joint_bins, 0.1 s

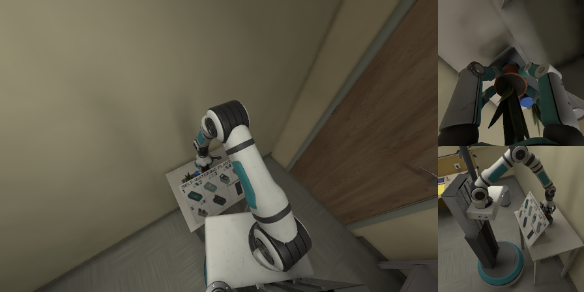R joints -24 49 101 -1 30 -92, 542 216 147, 0 -1 -100, -46 89 -1, 56, tips 0 -35 147, 33 -10 146, 21 29 147, -22 30 147, -35 -11 147. Torso joints 862. Base. Camera 19 180 1003, 63 -7 -77, -11 -99 0

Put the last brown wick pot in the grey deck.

128 134 126 128 125 128 68 128 128 128 128 128 128 128 128 128 128 128 128 128 128 128 128 128 128 128
